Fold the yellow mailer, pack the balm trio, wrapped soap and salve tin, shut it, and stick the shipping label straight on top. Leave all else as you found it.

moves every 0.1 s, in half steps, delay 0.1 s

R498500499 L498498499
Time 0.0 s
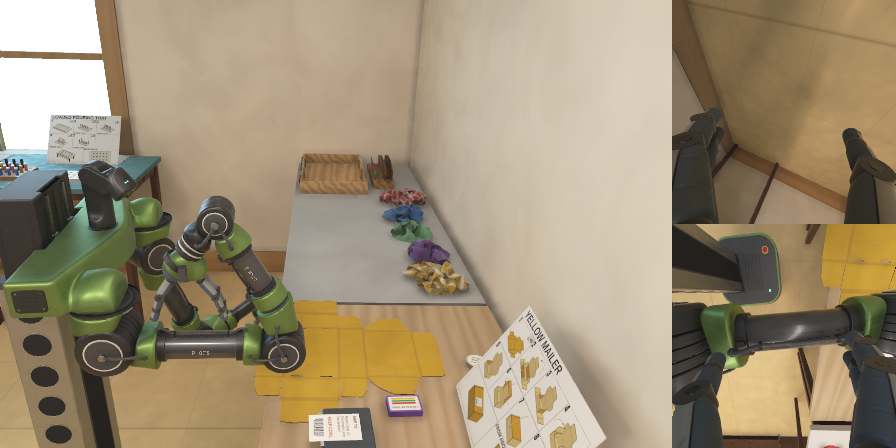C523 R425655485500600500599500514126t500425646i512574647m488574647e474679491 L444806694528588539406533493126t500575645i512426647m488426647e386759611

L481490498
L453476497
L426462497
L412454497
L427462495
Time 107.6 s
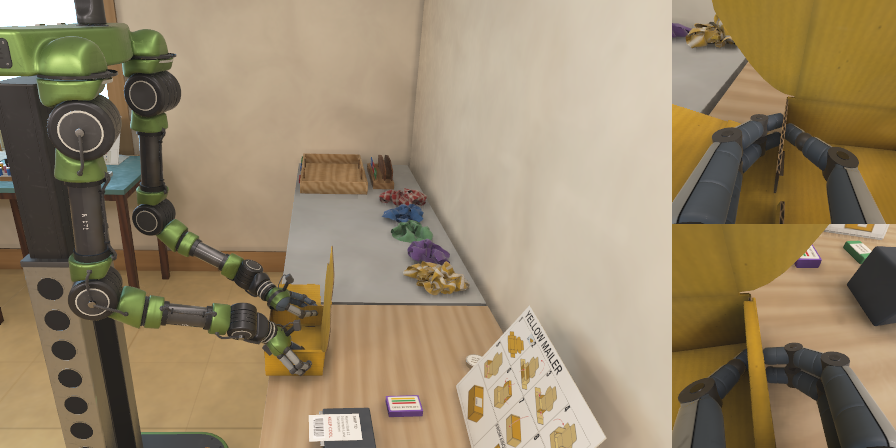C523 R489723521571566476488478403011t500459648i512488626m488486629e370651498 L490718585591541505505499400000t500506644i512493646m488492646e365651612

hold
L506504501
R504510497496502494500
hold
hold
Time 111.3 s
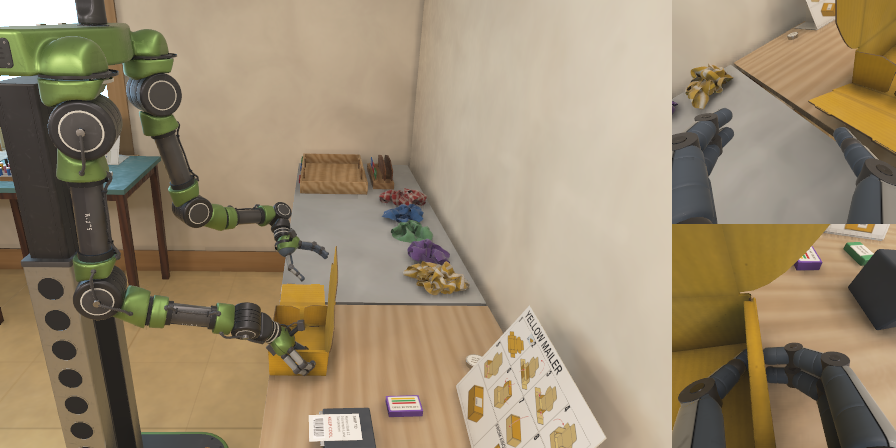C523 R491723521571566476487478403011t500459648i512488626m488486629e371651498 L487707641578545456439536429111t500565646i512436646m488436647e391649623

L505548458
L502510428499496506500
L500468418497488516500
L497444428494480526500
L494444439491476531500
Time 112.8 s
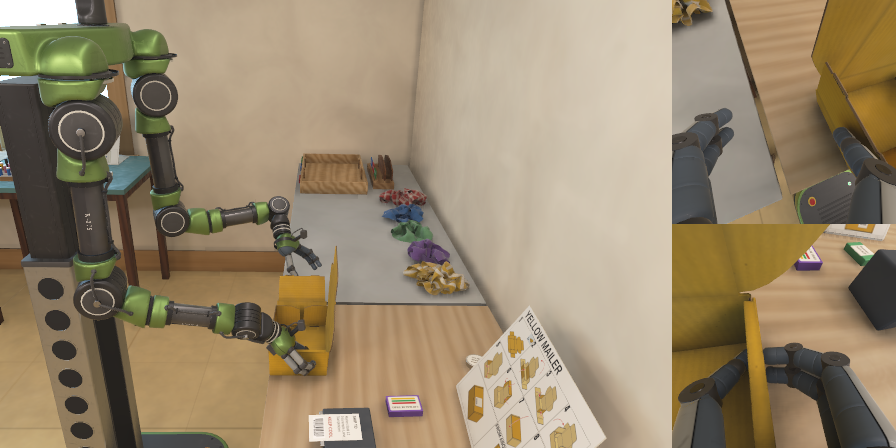C523 R491723521571566476487478403011t500459648i512488626m488486629e372651498 L483699614558578477464499407111t500565646i512436646m488436647e377651611

L482486455493466528500t500501499
L478486454494464526500
L481488462495470520500
L487492476
Lt500502500
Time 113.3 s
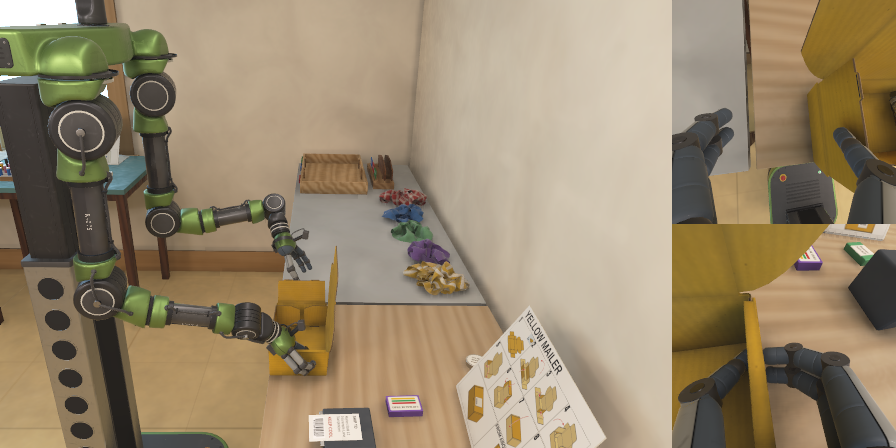C523 R491723521571566476487478403011t500459648i512488626m488486629e372651498 L479697606547587486488491401111t500564645i512436646m488436647e372651609

hold
Lt500502500
hold
L499502493500498500500
L496506471502492501500
L492512447504484500500
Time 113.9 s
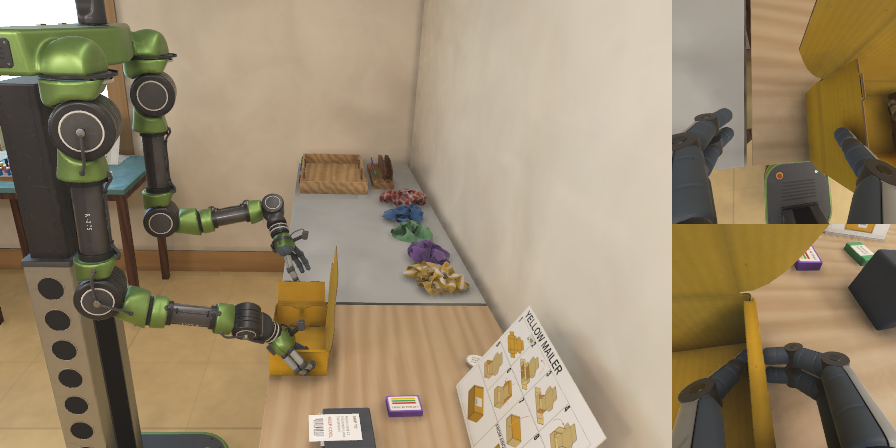C523 R491723521571566476487478403011t500459648i512488626m488486629e372651498 L478697605547587487491490401112t500566645i512436646m488436647e371651609

L499520428512482497500
L513528424521480493500
L522540428528480489500
L526552437532480484500
L525562454533480478500
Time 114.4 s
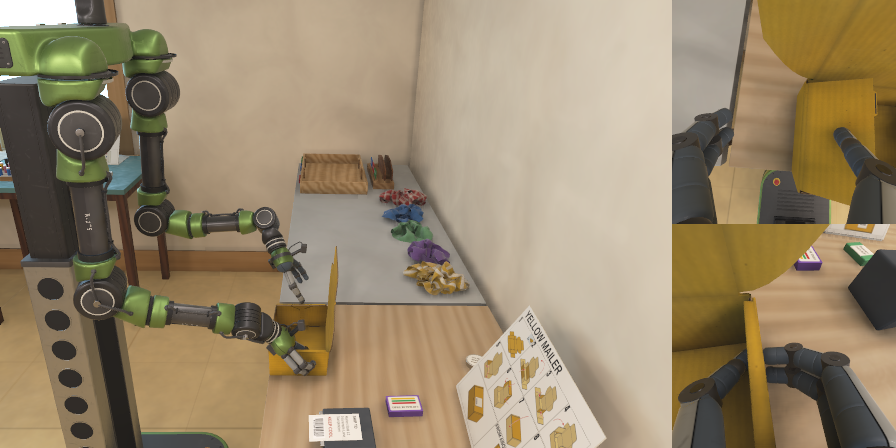C523 R491723521571566475487478403011t500459648i512488626m488486629e372651498 L480702592550586505504503400112t500565646i512436646m488436647e366651610

L523568471533480474500
L521568494528480469500
L519566511524482465500
L517558524518486469500t500499500
L517548528512490475500t500498500
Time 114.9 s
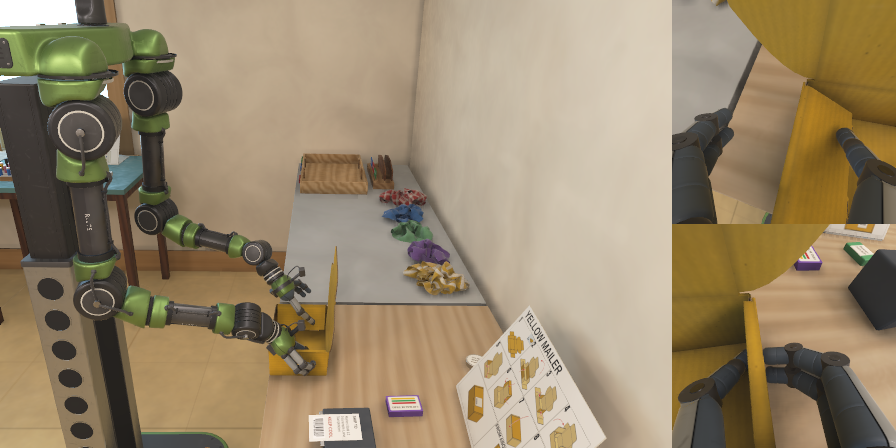C523 R491723521571566475487478403011t500459648i512488626m488486629e372651498 L485715589563571530521521405114t500568645i512436646m488436647e366651613

L513532524
L506516514504498493500t500497501
L504506506t500496501
hold
Lt500496501
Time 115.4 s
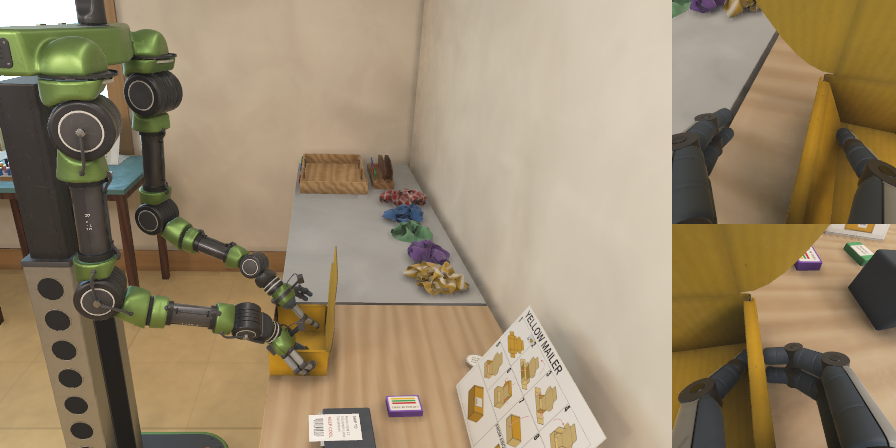C523 R491723521571566475487478403011t500459648i512488626m488486629e372651498 L487720592569564534526522406113t500567645i512436646m488436647e366651613

hold
hold
Li500514501m500513501
Lt500498501i500520503m500520503
Li500520502m500520502
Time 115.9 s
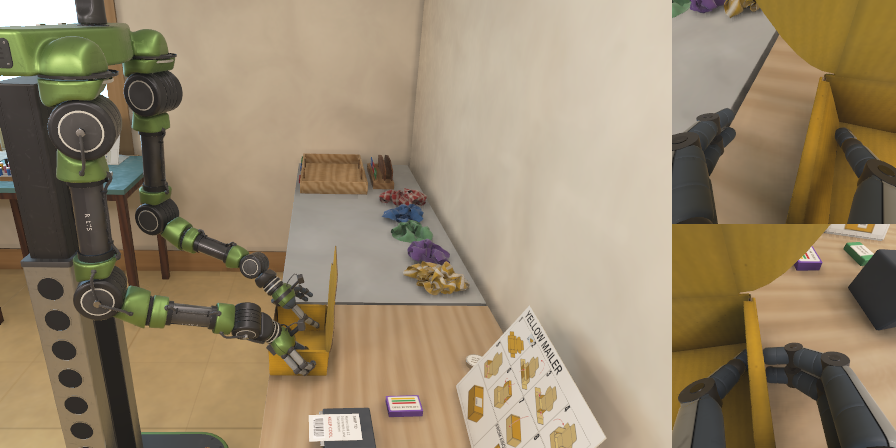C523 R491723521571566475487478403011t500459648i512488626m488486629e372651498 L487720592569564534526522406106t500566645i512443647m488442648e366651613

Li500520500m500520500
Lt500482501i500520499m500520499
Lt500481502i500520498m500520498
Lt500483501i500519496m500519496
Li500519495m500519495
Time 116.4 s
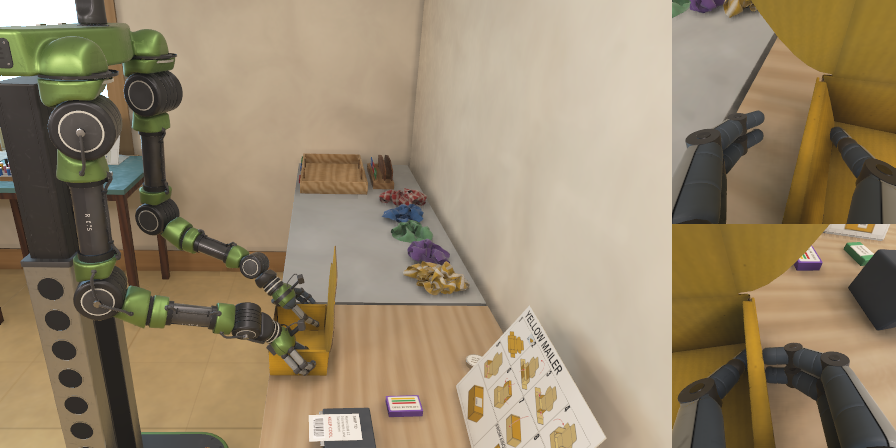C523 R491723521571566475487478403011t500458648i512488626m488486628e372651498 L487720592569564534526522406068t500558646i512473647m488473648e367651613

Li500518494m500518494
Li500517493m500518493
Li500517492m500517492
Li500516491m500516491
Li500515490m500515490
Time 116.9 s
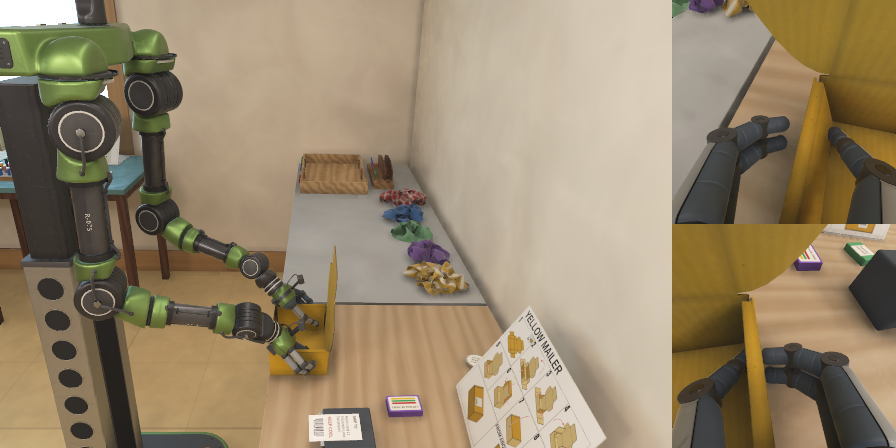C523 R491723521571566475487478403011t500458648i512487626m488486628e372651498 L487720592569564534526522406040t500557646i512499638m488499638e367651613

Li500511491m500511491
Lt500480500i500507493m500507493
Lt500479500i500504495
Li500506493m500505493
Li500508491m500507492
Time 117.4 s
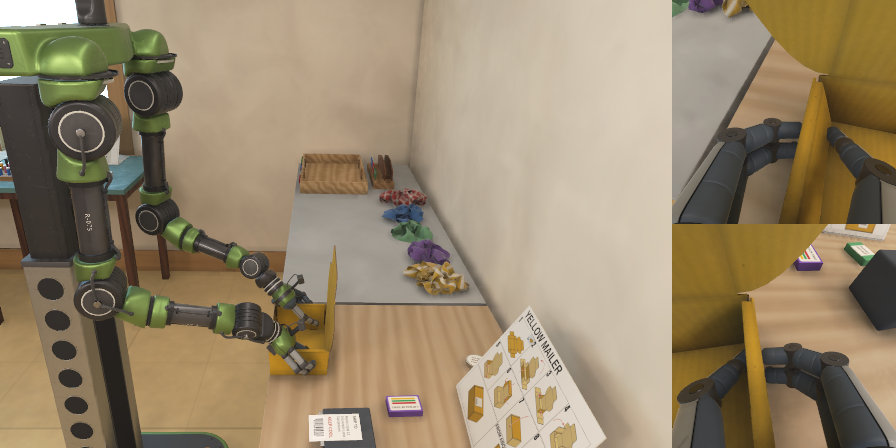C523 R491723522571566476487478403011t500458648i512487625m488486628e372651498 L487720592569564534525522406027t500555646i512510629m488510629e367651613

Li500510489m500508490
Li500512488m500510489
Lm500511489
Li500511489m500511489
hold
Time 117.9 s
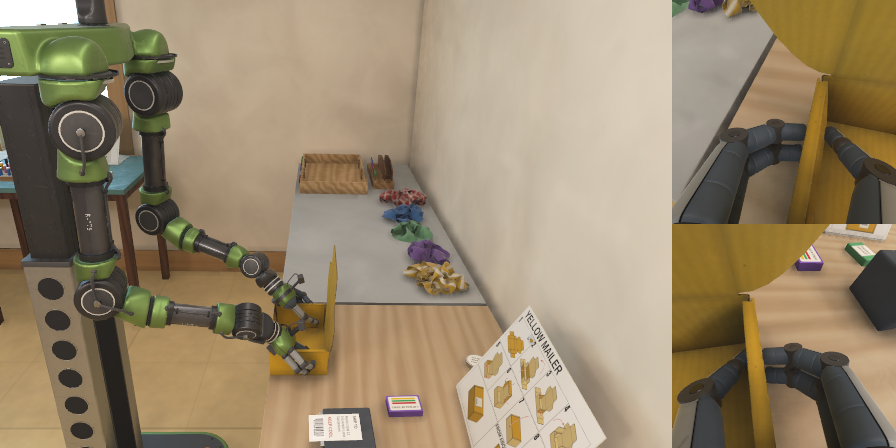C523 R491723522571566476488478403011t500458648i512487626m488486628e372651498 L487720592569564533525522406021t500551645i512514625m488513625e367651613

hold
hold
hold
hold
hold
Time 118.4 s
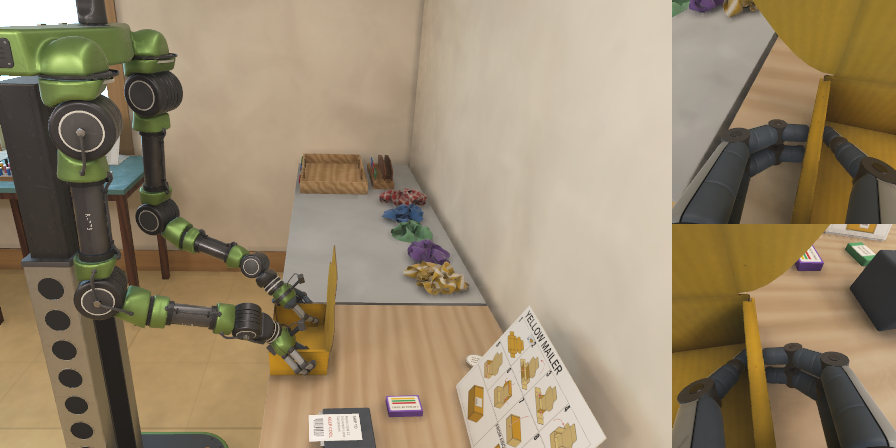C523 R491723522571566476488478403011t500458648i512487626m488486628e372651498 L487720593569564534526522406016t500548646i512515624m488515624e367651613

hold
Lt500494499i500497503m500497503
Lt500480499i500495505m500495505
Lt500480500i500493507m500493507
Li500494505
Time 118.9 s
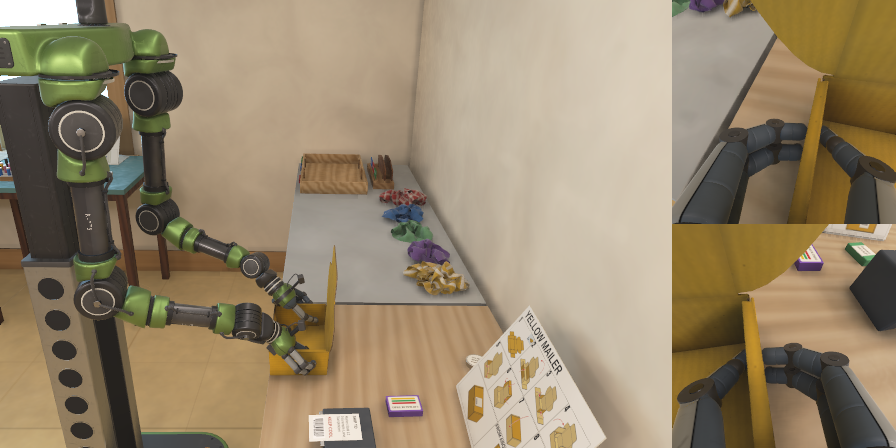C523 R491723522571566476488478403011t500458648i512487626m488486628e372651498 L487721592568565534526522406013t500542646i512512628m488512627e367651613

R500510496 Lt500485499i500498502m500498502
Li500503498m500503498
Li500505496m500504496
Li500505496m500504496
Li500507492m500507492
Li500509490m500509490
Li500511488m500511488
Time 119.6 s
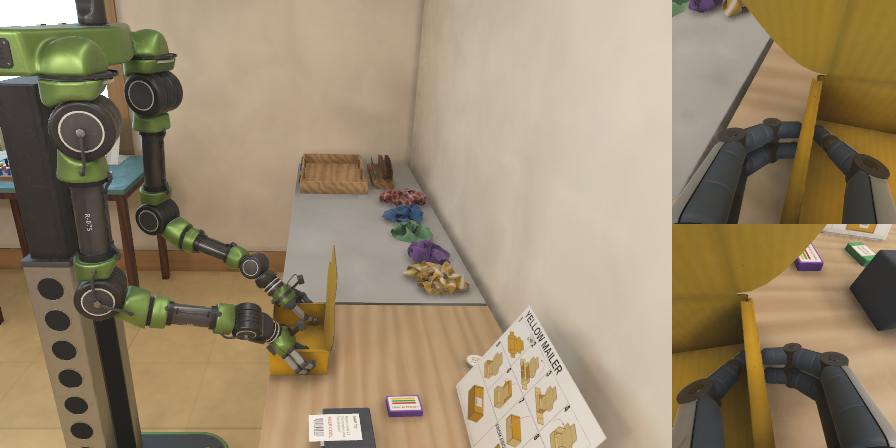C523 R491723522571566476488478403012t500457648i512487625m488485628e372651498 L487720592569565534525522406011t500538647i512510629m488510629e367651613

Li500512487m500512487
hold
Li500512487m500512487
hold
L499502502t500491500i500501500m500501500
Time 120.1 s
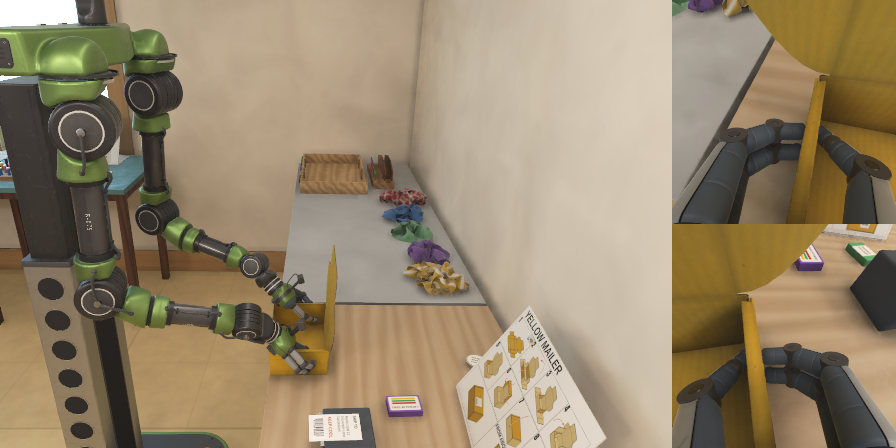C523 R491723522571566476488478403012t500457648i512487625m488485628e372651498 L487720592569565533525522406011t500540647i512512627m488512627e366651613

L502504501502500501500
L502508501502502501500
L504508502502504501500t500491499i500502497m500502497
L501510503501504498500
L500510500502502496500
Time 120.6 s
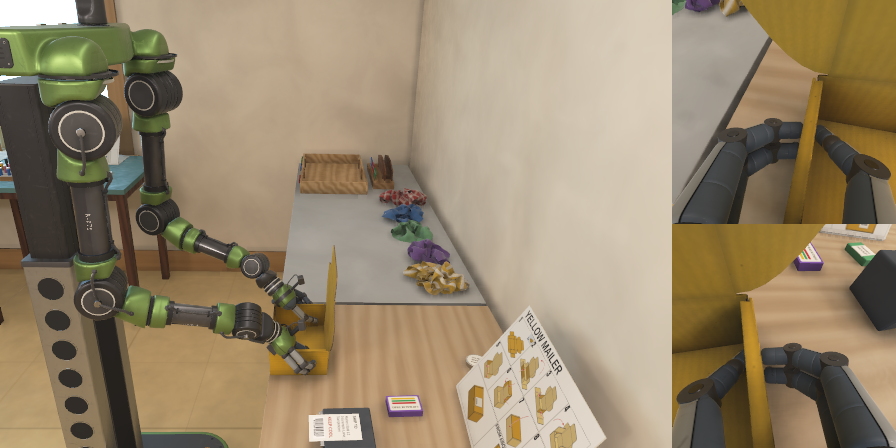C523 R491723522571566476488478403012t500457648i512487625m488485628e372651498 L487721592569565532524522405012t500540647i512511629m488511629e367651613

L498512499502500492500
L498514499503500490500
L498518499501500489500
L497518496503500490500
L497522496503498490500
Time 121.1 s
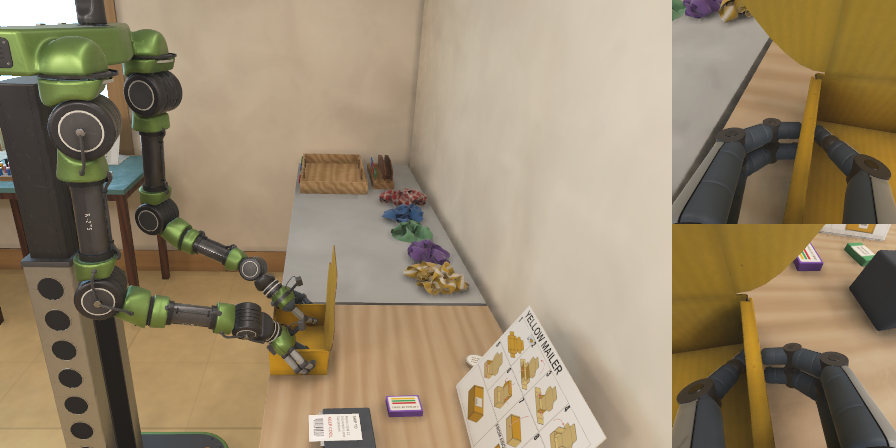C523 R491723522571566476487478403012t500457648i512487625m488485628e372651498 L487722592573561531523520405011t500538646i512510629m488510628e366651613

L497524496504498487500t500493499m500503498
L496524498504498487500i500503498
L496524498t500493499
Lt500492499
L496520500505500494500
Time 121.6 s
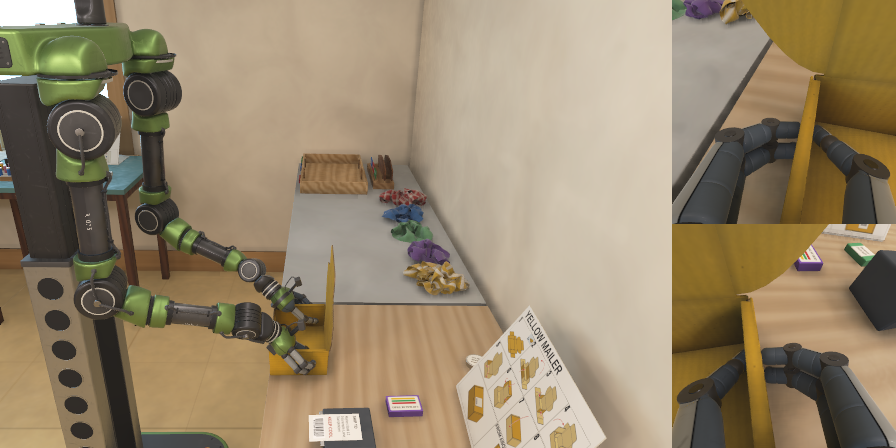C523 R491723522571566476487478403011t500458648i512487625m488485628e372651498 L488722591574560530524518405011t500537646i512509629m488509628e367651613

L497516501506500496500
L496512503507500499500
L496510503507500499500
hold
hold
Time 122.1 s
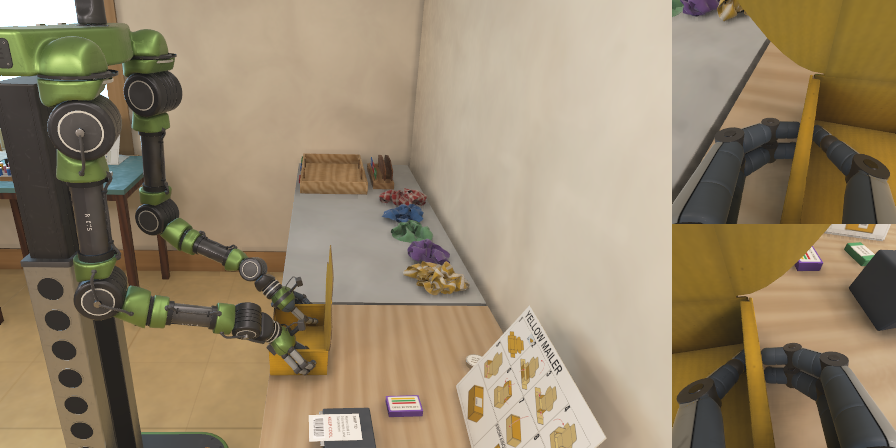C523 R491723522571566476487478403011t500458648i512487625m488485628e372651498 L488722591573562530523520405011t500536646i512508629m488509629e367651613

L496510503504498497500
hold
hold
hold
R500512496495504493500
R499514497496504489500t500508500
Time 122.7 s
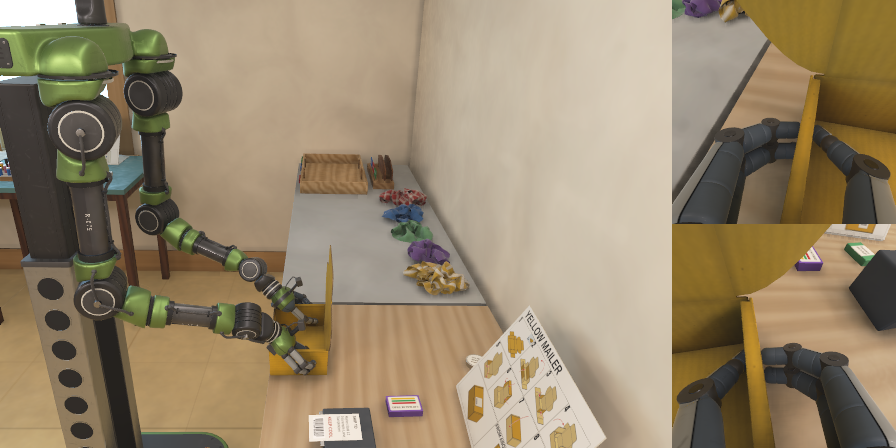C523 R491723522571566476487478403011t500458648i512487625m488485628e372651498 L487722591573561531524520405011t500537646i512509629m488509629e367651613

R499516497495506487500
R498518499495506487500
R498520499494506484500
R497522501495506482500
R498524499
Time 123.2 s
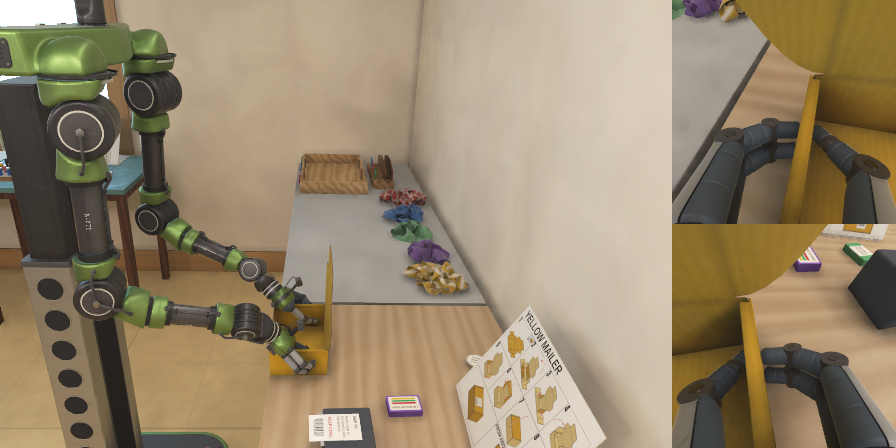C523 R491723522572565476486479403012t500457648i512487625m488485628e372651498 L487722591573561531524520405011t500537646i512508629m488509629e367651613

R498524499
R499520497493504488500
R499516497491502491500
R500514496491502496500
R503510495493502496500
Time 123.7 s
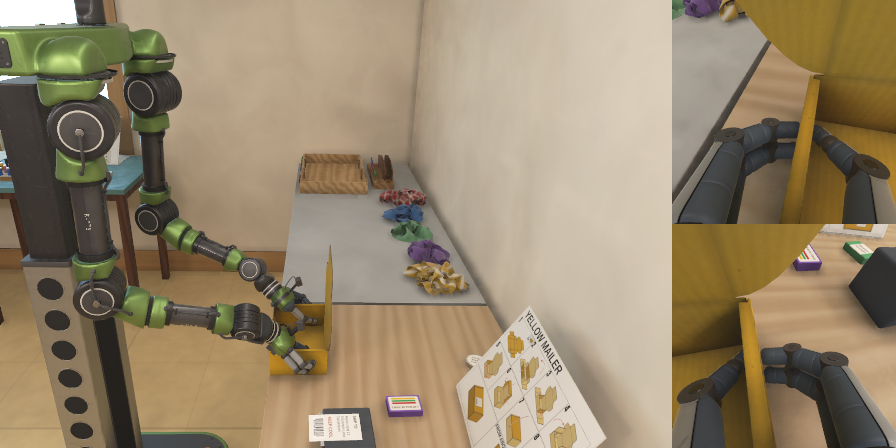C523 R491723522571566476486480403012t500457648i512487625m488486628e372651498 L487722592573561531524520405011t500537646i512508629m488509629e367651613

R501510494493502496500
hold
hold
hold
hold
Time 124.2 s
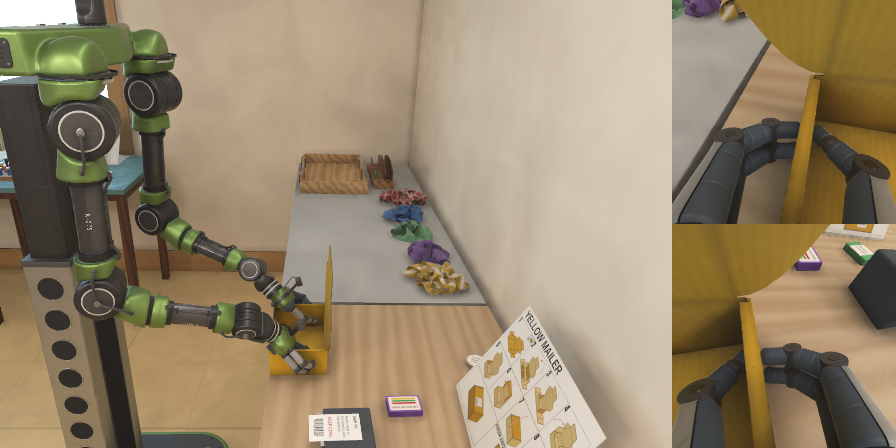C523 R491723522571566475486478403012t500457648i512487625m488485628e372651498 L487722592573561531524520405011t500537646i512508629m488509629e366651613

R503506495496504500500i500497497
R501504494496506505500
R501502494496510505500
R500502496495514502500
R499506497496514498500t500506500
R499508497496510494500i500497498
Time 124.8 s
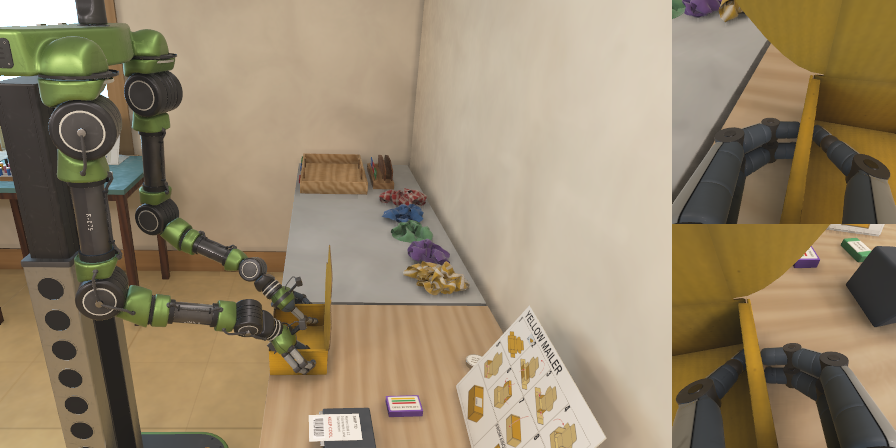C523 R491723522568568472484477404013t500456648i512487625m488485628e372651498 L487722592573561531524520405011t500537646i512508629m488509629e366651613

R499512497498504490500
R499514497496502489500
R499516497496502489500
R498520499497502488500t500505500
R498522499496502485500
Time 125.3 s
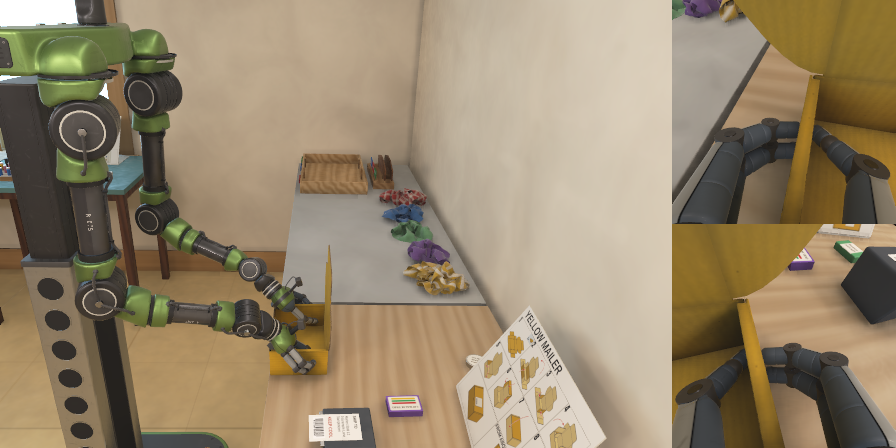C523 R491723522570565470480478405014t500456648i512487626m488486629e372651498 L487722592573561531524520405011t500537646i512508629m488509629e367651613

R496524498495500482500i500498498
R496526498m500498498
R496524498
R497520496495500493500
R498514495495500497500
